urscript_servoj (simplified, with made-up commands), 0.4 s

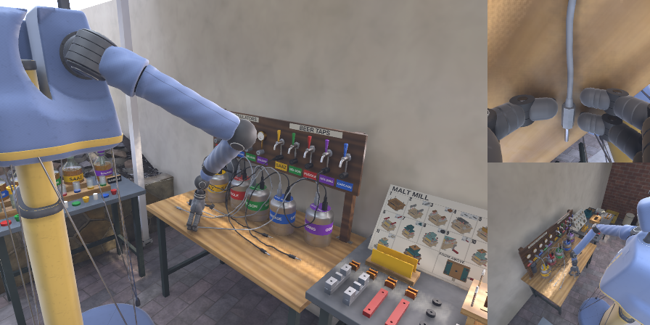R joints 59 28 -113 94 -52 -19 -72, 515 -78 5, -14 10 -98, -73 -68 4, 22, tips 0 -23 158, 15 21 160, -15 21 160. Torso joints 937. Base. Camera -212 -1355 845, 61 73 -31, 77 -64 2
servoj([1.0384, 0.4916, -1.9667, 1.6354, -0.9075, -0.3327, -1.2511])
rq_move(218)
set_thumb([0.000, -0.023, 0.158])
set_index([0.015, 0.021, 0.160])
set_middle([-0.015, 0.021, 0.160])
set_torso([0.937])
set_base([0.000, 0.000, 0.0000])

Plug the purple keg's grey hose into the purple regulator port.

servoj([1.0381, 0.4924, -1.9667, 1.6360, -0.9050, -0.3338, -1.2531])
rq_move(233)
set_thumb([0.000, -0.019, 0.158])
set_index([0.015, 0.016, 0.160])
set_middle([-0.015, 0.016, 0.160])
set_base([0.000, 0.000, 0.0002])
